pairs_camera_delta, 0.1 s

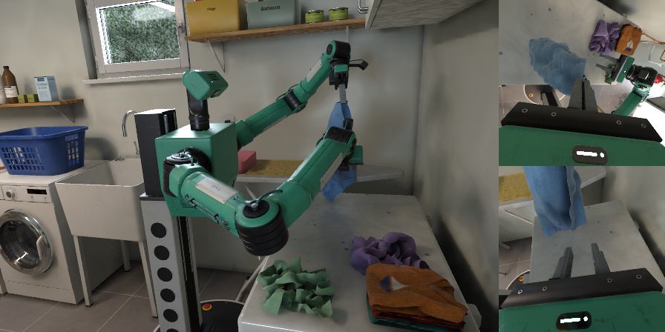R 325 1 1132, 35 34 87, 93 -2 -37, 33. L 349 -241 1267, 3 98 -22, -22 -21 -95, 2. Base. Camera 551, -6 -96 -26

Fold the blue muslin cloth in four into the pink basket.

R: position x=+3 y=+0 z=+7 rotation rx=+0.7 ry=-0.1 rz=+0.0 | L: position x=+0 y=+0 z=+0 grip=+2 | base forward=+0 left=+0 turn_left=+0.0
